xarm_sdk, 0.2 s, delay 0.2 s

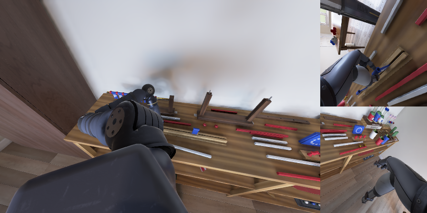R 511 -200 1177, 0 0 -100, 100 0 0, 96, tips 15 -12 123, 21 106 124, 4 106 125, -13 107 122, -28 104 102. L 216 454 928, 52 -5 -85, 51 82 26, 5, tips 15 -32 124, 16 -59 125, 7 -44 67, -10 -41 59, -22 -40 54. Base. Head 70 46. Camera 78 76 1488, 24 65 -72, 94 -34 0
right.set_servo_cartesian([511.0, -200.4, 1176.9, -180.0, 0.0, 90.0])
right.set_gripper_position(850)
right.move_thumb(15.0, -12.0, 123.1)
right.move_index(21.1, 105.6, 124.2)
right.move_middle(4.0, 106.3, 125.3)
right.move_ring(-12.5, 106.7, 121.6)
right.move_little(-28.1, 104.4, 102.2)
left.set_servo_cartesian([215.6, 454.4, 927.7, 163.0, 27.1, 140.5])
left.set_gripper_position(42)
left.move_thumb(15.1, -31.7, 124.3)
left.move_index(15.9, -59.1, 125.1)
left.move_middle(6.8, -43.8, 67.5)
left.move_ring(-9.8, -40.8, 59.3)
left.move_little(-21.6, -40.2, 53.7)
base.move(0.0, 0.0, 0.0)
head.move(70.0, 45.9)

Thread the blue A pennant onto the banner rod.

right.set_servo_cartesian([511.0, -200.6, 1176.8, -180.0, 0.0, 90.0])
left.set_servo_cartesian([209.5, 460.4, 953.7, 163.5, 26.8, 143.9])
left.set_gripper_position(0)
left.move_thumb(16.2, -38.1, 122.2)
left.move_index(16.6, -54.1, 123.9)
left.move_middle(6.8, -44.2, 65.3)
left.move_ring(-9.8, -41.4, 58.5)
left.move_little(-21.3, -40.5, 53.1)
head.move(69.9, 45.8)
